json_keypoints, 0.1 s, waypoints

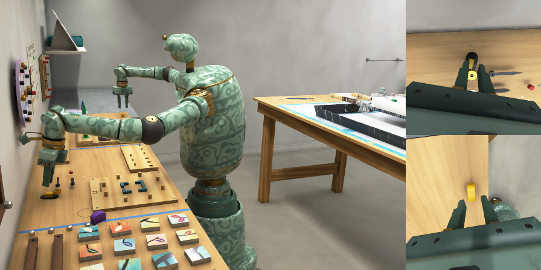R 461 -607 67, 0 1 -100, -95 -32 0, 32. L 633 494 56, 21 -1 -98, -7 -100 -1, 19. Base. Camera 303 1677 557, -14 -95 -28, -99 14 3
{"right": {"points": [460.8, -608.2, 187.4, 485.2, -599.1, 67.4, 436.1, -615.6, 67.4]}, "left": {"points": [607.1, 494.9, 173.2, 631.1, 474.6, 55.8, 633.9, 513.2, 56.1]}, "base": [0.0, 0.0, 0.000]}

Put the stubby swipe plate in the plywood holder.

{"right": {"points": [461.3, -607.3, 187.5, 485.5, -598.3, 67.5, 436.6, -615.6, 67.6]}, "left": {"points": [609.2, 497.1, 158.8, 632.6, 476.5, 41.3, 635.3, 515.2, 41.5]}, "base": [0.1, 0.0, 0.000]}
